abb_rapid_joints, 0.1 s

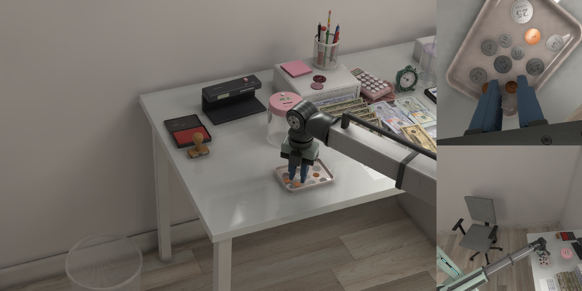R joints -72 90 197 190 -4 -89 -109, 345 842 32, 8 0 -100, 1 -100 0, 22. Camera -1183 415 1353, 72 32 -61, 41 -91 1
MoveAbsJ [-71.7,89.9,196.9,189.8,-4.4,-88.5,-108.6], vmax, fine, tool0;
g_MoveTo 22.4;

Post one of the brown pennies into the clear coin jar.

MoveAbsJ [-71.4,89.7,197.8,190.7,-2.9,-88.9,-109.4], vmax, fine, tool0;
